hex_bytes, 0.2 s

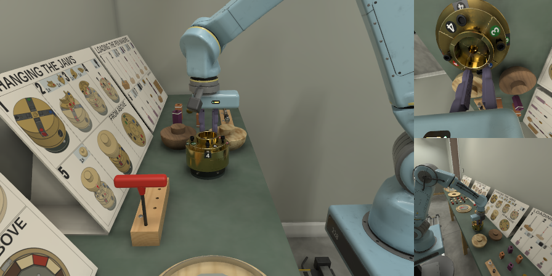R -8 254 642, 0 100 0, -100 0 -1, 17. Camera 350, 0 40 92, 100 1 0

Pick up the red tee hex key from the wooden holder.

84D8186E4800800800C26
